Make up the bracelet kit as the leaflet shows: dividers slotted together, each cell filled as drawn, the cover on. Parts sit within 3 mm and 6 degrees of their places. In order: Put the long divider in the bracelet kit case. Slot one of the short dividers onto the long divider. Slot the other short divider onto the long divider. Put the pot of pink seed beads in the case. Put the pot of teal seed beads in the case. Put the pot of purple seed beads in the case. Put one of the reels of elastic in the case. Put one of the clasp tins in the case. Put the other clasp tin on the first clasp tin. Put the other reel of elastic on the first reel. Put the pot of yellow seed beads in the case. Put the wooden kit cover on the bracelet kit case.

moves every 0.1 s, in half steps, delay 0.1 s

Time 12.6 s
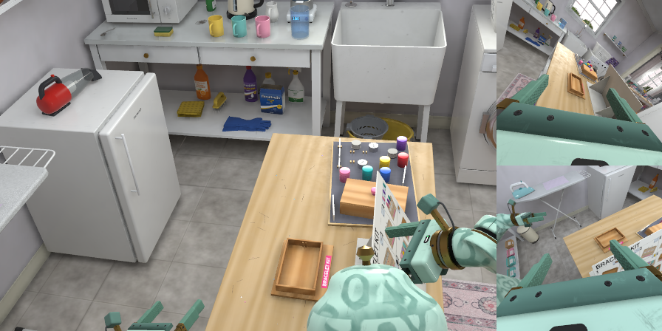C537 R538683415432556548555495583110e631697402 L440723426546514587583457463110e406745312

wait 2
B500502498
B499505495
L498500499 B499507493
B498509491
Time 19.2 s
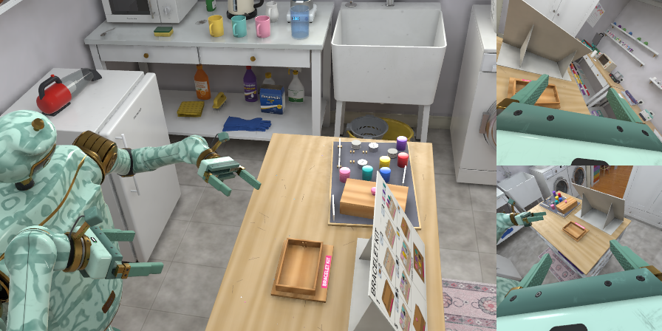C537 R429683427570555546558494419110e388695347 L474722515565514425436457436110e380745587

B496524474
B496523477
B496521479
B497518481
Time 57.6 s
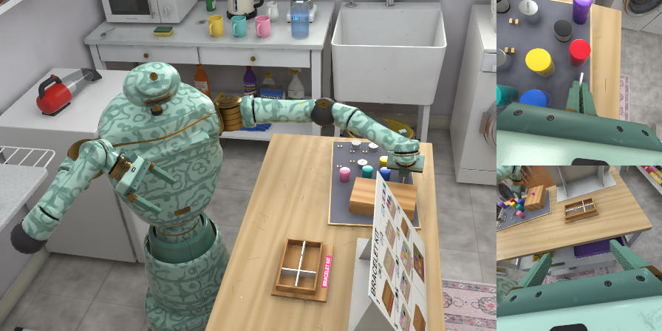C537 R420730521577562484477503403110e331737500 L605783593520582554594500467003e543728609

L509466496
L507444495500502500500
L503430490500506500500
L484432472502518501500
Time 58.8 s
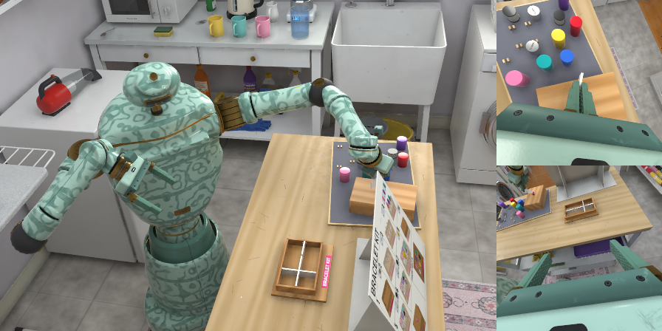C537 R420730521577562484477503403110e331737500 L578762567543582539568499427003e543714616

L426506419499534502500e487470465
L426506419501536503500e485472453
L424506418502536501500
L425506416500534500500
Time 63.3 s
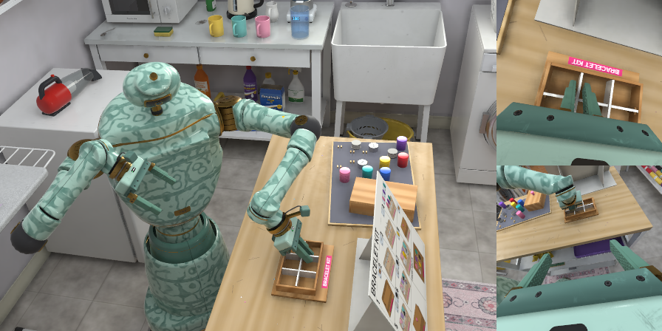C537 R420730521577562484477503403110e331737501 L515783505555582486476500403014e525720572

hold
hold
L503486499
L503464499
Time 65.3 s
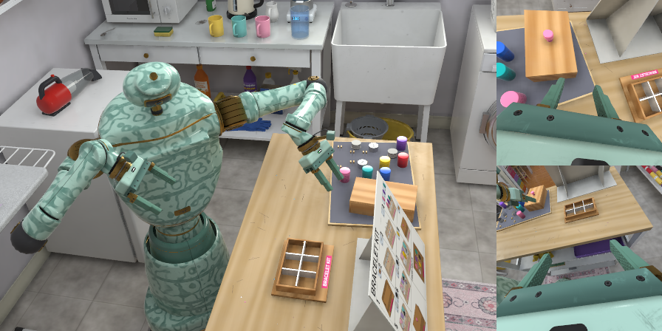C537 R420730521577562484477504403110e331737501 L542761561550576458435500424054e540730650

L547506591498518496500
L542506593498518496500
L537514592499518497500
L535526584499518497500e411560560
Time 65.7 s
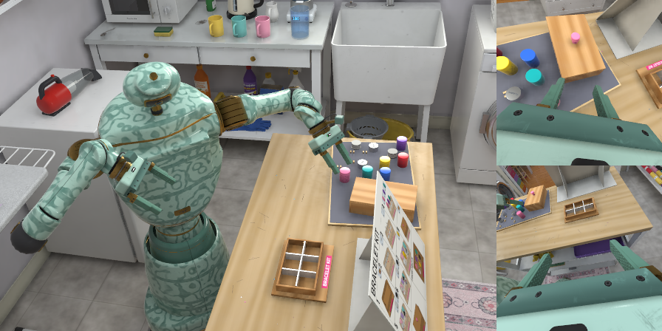C537 R420730521577562484477504403110e331737501 L551762581545573449426500433054e524751672

L525544558498514499500e425548543
L516554529498512499500e444534526
L508540509e466520515
hold
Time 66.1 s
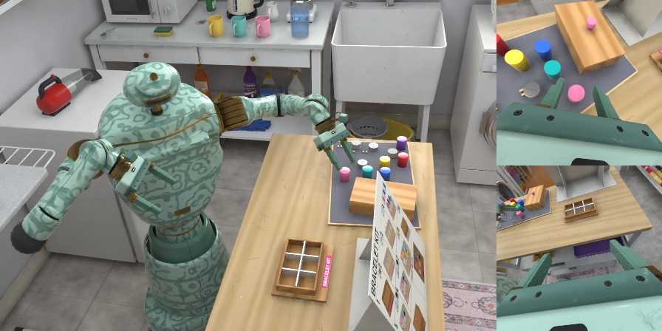C537 R420730521577562484477504403110e331737500 L556770592540572444419500441054e509761681

L503506499500500500500
hold
L503506499500500500494
L503520499
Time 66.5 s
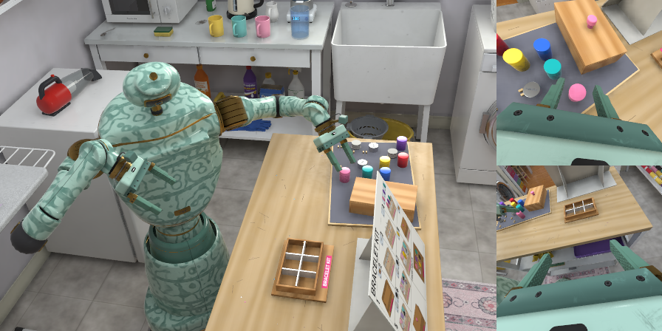C537 R420730521577562484477503403110e331737501 L555770592541572443419500442054e507762682

L503534499
L503534499
L503526499
L503516499
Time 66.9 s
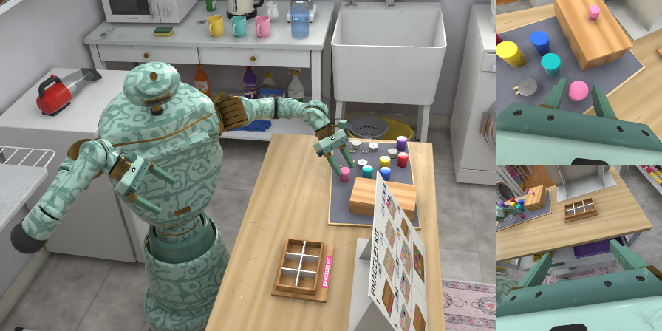C537 R420730521577562484477503403110e331737501 L555776592541572443419500442048e505764682

hold
L504506498
L504504498500500500460
L504504498500500500460
L503504499500500500463
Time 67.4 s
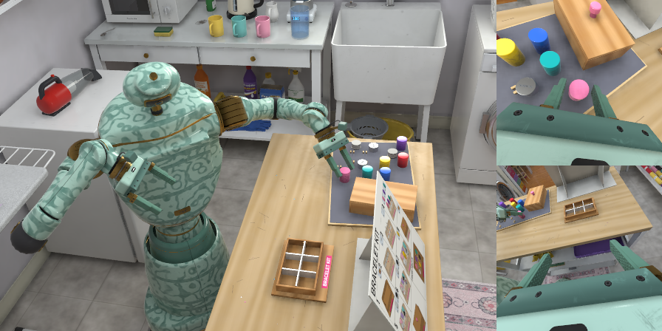C537 R420730521577562484477503403110e331737501 L555777592541572443419500441037e505764682

hold
hold
hold
L504486498
L504464498
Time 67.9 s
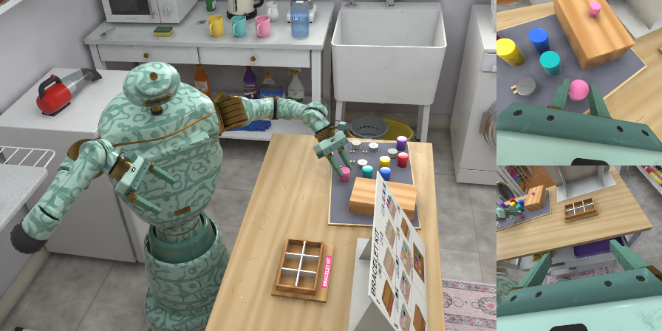C537 R420730521577562484477503403110e331737501 L555777592541572443419500441035e504764682

L503442495
L497432485500504500500
L480444454500510500500
L465466423500516500500e561466465
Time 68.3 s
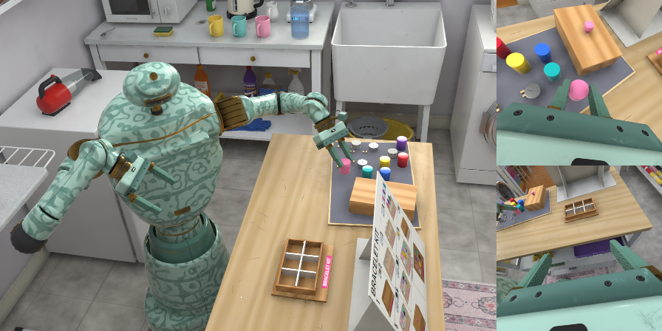C537 R420730521577562484477503403110e331737501 L555767591541572443419500442035e510758682

L457486405500518500500e567470451
L455498401500518500500
L453500400498518499500
L450502401497520501500
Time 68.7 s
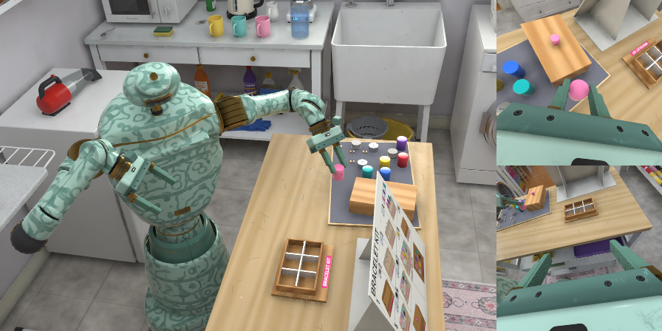C537 R420730521577562484477503403110e331737501 L545760573534572440412501452035e524751672

L451502399499520502500
L451502399499518502500
L453502400498518499500
L450502401498518499500
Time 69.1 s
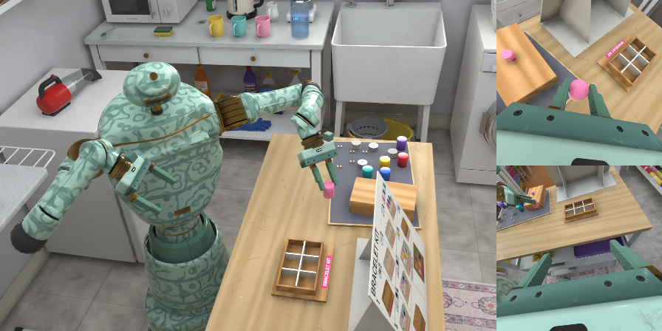C537 R420730521577562484477503403110e331737501 L536760555526572436407500463035e537736657

L450502401497520501500
L451504399499520502500
L453502400499518502500
L451502399498518499500
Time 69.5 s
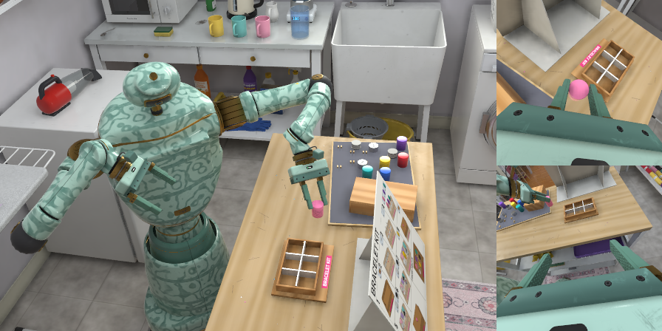C537 R420730521577562484477503403110e331737501 L523760531516572433403500477035e543721636

L450502401498520499500
L450500401497520501500e482460386
L452500402497518501500e476464392
L453502400498518499500
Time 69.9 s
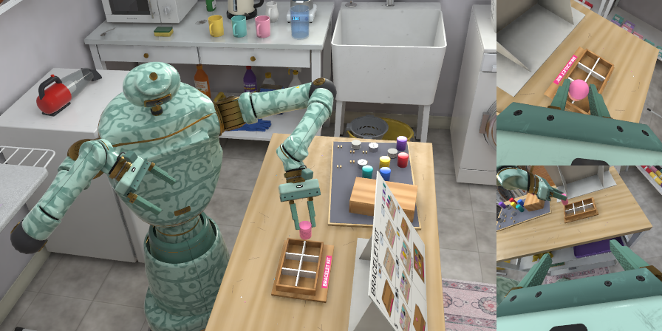C537 R420730521577562484477503403110e331737501 L511760511507572431400500491035e542713613

L452506402500518500500
L457512409499518502500
L469532432497514501500
L484548459498510499500
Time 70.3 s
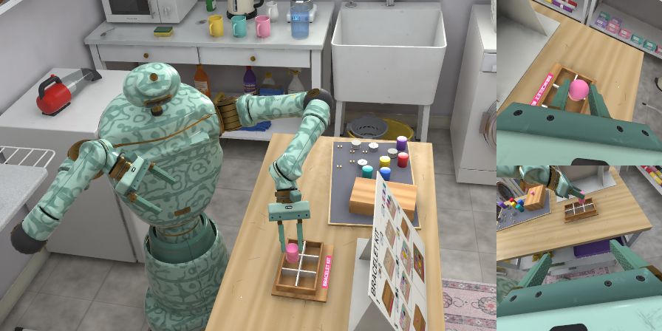C537 R420730521577562484477503403110e331737500 L501762491498572431400500503035e536712593

L496536482
hold
hold
hold
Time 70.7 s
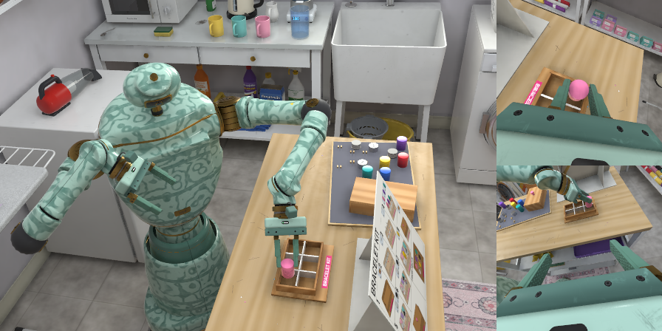C537 R420730521577562484477503403110e331737500 L498768486495572430400500508035e534715588

hold
hold
L505502498
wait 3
L502520497
L502538497e491500483
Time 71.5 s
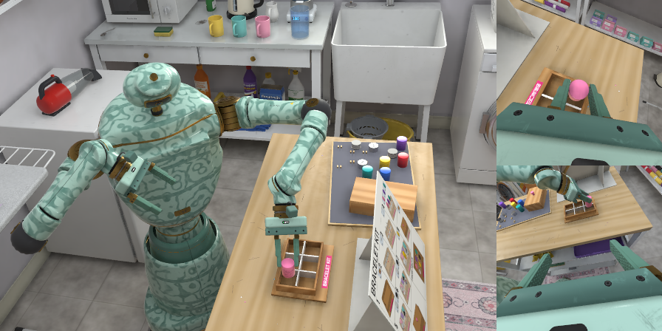C537 R420730521577562484477503403110e331737500 L498768486495571430400501508035e535715588

L502544497
L504540498
L503532499
L504522498
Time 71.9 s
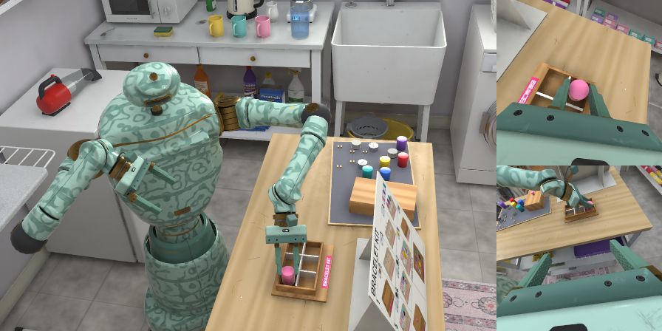C537 R420730521577562484477503403110e331737500 L498775485495572430400501508035e534718586

hold
L503506499
hold
hold
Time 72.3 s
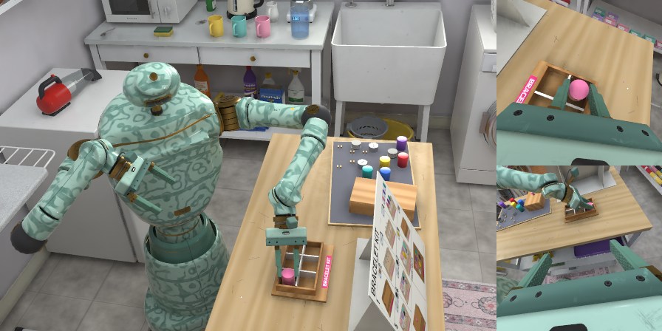C537 R420730521577562484477503403110e331737500 L498777485495571430400501507035e534720586

L504506498500500500510
L504506498500500500508
hold
hold
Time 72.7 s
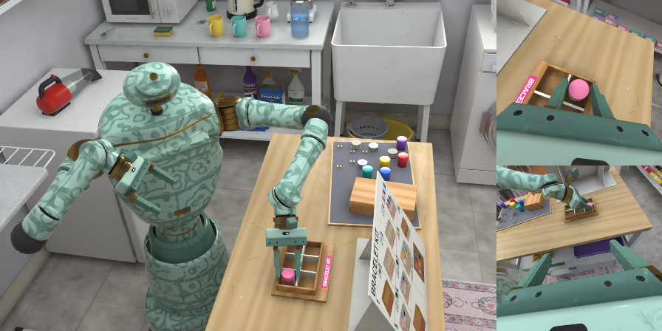C537 R420730521577562484477503403110e331737500 L498778485495571430400501507042e534720586

hold
hold
L504484498
L506466501
L518458517502494501500
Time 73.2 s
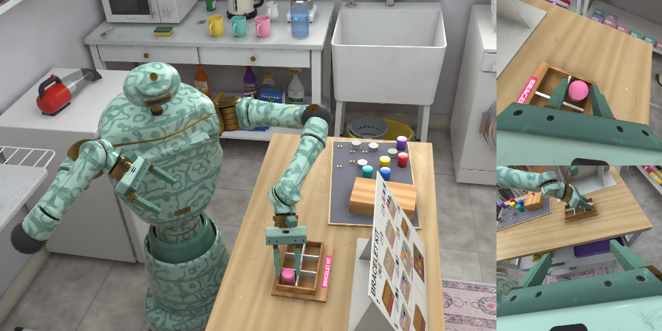C537 R420730521577562484477503403110e331737500 L498776485495571430400501507043e534719586

L531462538502486501512
L548478562500482500500
L561496578500480500500e524486571
L569506585502480501500e524492580
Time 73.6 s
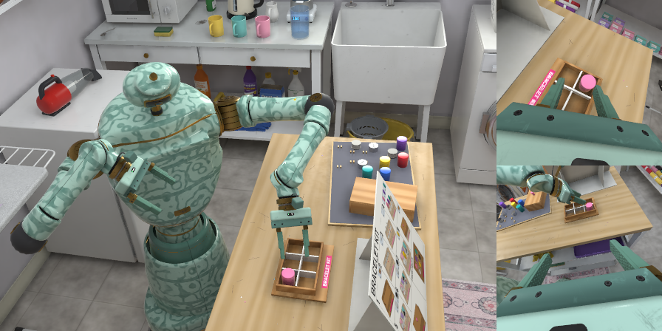C537 R420730521577562484477504403110e331737500 L503768493501571430400501499055e538715595

L570508588502480501500e520500583
L568508587502480501500e516508585
L568508587502478501500e513510588
L567506589502478501500
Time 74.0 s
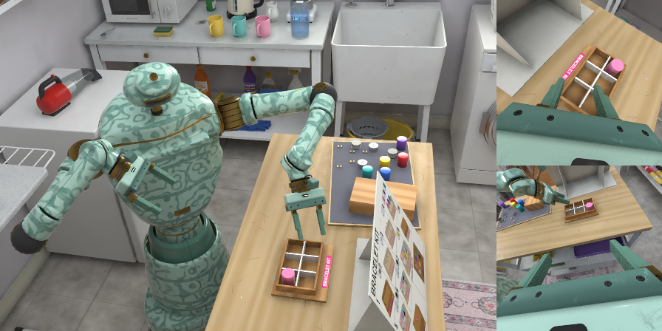C537 R420730521577562484477504403110e331737500 L517768512511571431401501485055e543717615

L569508590502478501500
L568508587502480501500
L567508589502480501500
L569508590502480501500
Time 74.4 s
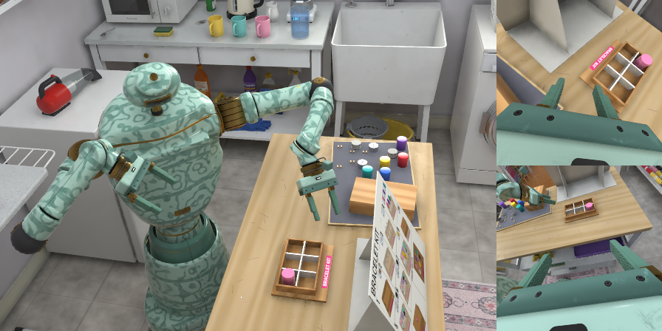C537 R420730521577562484477504403110e331737500 L531769531521571433405500469055e543724636

L571508590500478500500
L569508590502478501500
L568508591502478501500
L568508591502478501500e454548573
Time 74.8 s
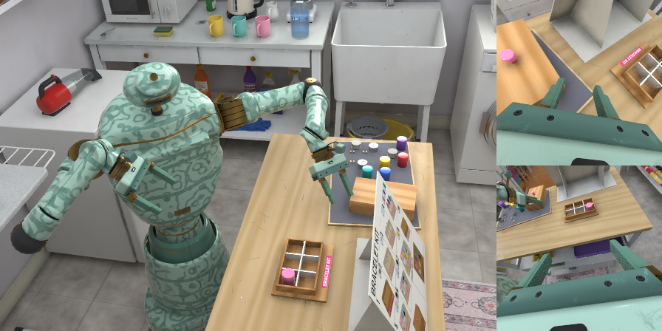C537 R420730521577562484477504403110e331737500 L546769552532572438411500454055e537735656

L568508591502478501500e451548566
L568508591502480501500e450542557
L568510591503480499500e450534552
L569508590503478499500
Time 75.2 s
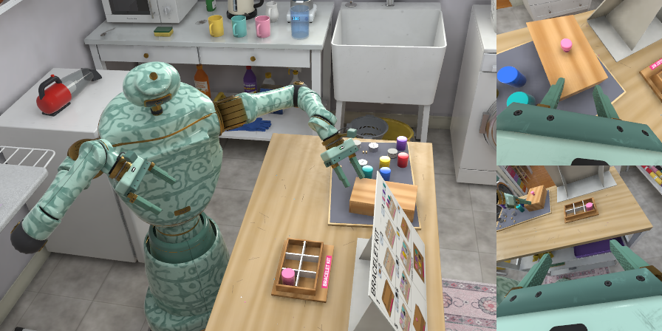C537 R420730521577562484477503403110e331737501 L558769569540572443418499442055e527745670

L567508589500478500500
L560506577500482500500
L548506562502486501500e470510524
L529506535502490501500
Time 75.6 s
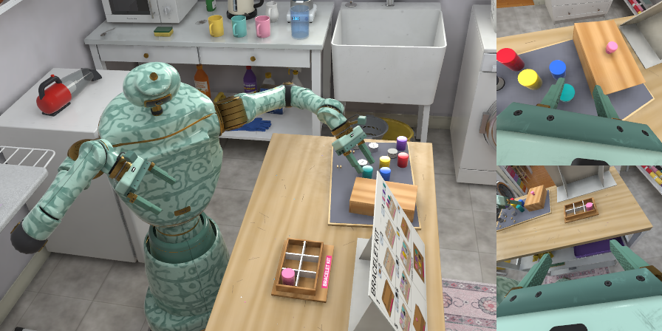C537 R420730521577562484477503403110e331737500 L571770588548571449427500431055e518749678

hold
hold
hold
L505522498500500500494
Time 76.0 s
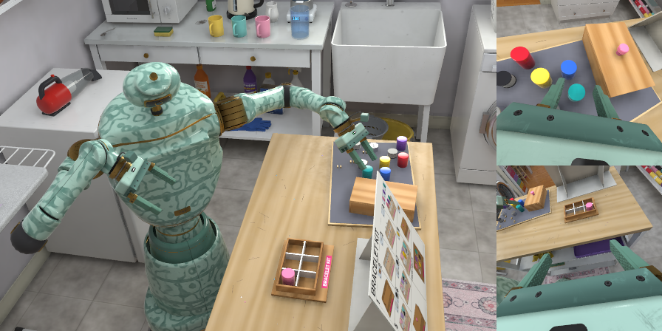C537 R420730521577562484477503403110e331737500 L574770592550572452430500428055e517750679

L505538498
L504538500
L503530499
hold
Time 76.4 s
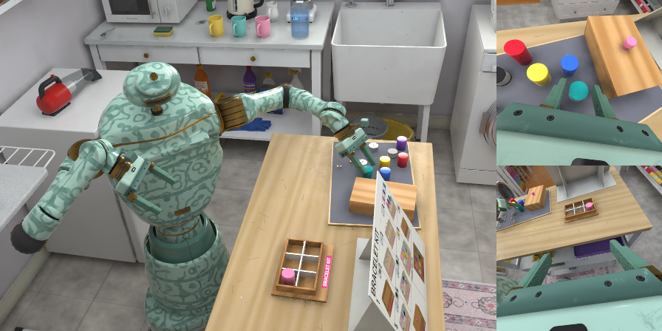C537 R420730521577562484477503403110e331737500 L575776592550572452430500428049e516751680

hold
hold
L503506499500500500460
L503506499500500500460
L504504498500500500460
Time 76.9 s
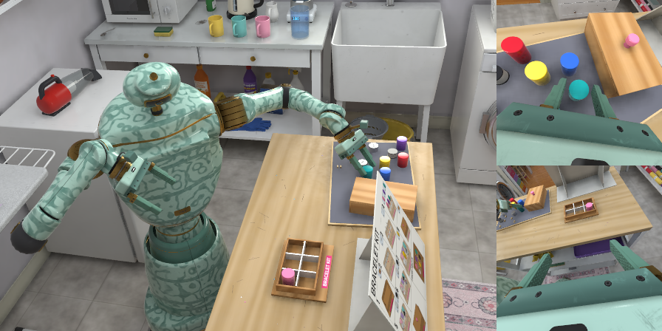C537 R420730521577562484477503403110e331737500 L575777592550572452431500428049e515752680

L505504498500502500490
L505504498500502500490
L503504499500500500490
hold
